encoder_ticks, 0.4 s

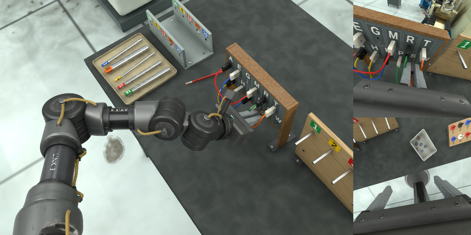R joints 149 -8 -133 98 -28 51 -157, 457 10 392, 0 0 -100, 0 -100 0, 110. L joints 34 67 -45 112 -25 -44 -87, 607 447 159, 83 5 -55, 7 -100 0, 9. Torso joints 813. Base. Camera 271 56 1037, 15 49 -86, 87 -48 -12
3742,1953,538,3167,1731,2625,263,110,2434,2814,1532,3317,1761,1551,1055,9,813,0,0,2048

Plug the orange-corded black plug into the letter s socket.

3742,1954,538,3168,1731,2624,263,110,2404,2788,1506,3274,1853,1566,982,0,813,0,0,2048
